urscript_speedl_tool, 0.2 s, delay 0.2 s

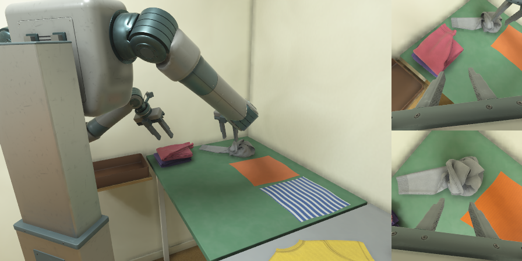R 170 506 1328, 17 95 26, 80 2 -59, 61. L -162 433 1180, 39 82 43, 90 -25 -35, 58. Base. Camera 1414, -1 33 94, 100 3 0

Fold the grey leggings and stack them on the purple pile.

speedl(in_tool([-0.018, -0.027, 0.076, -0.16, 0.20, 0.36]), a=5) # right
rq_move(140) # right
speedl(in_tool([0.000, 0.000, 0.000, 0.00, 0.00, 0.00]), a=5) # left
rq_move(139) # left
set_base([0.000, 0.000, 0.00])
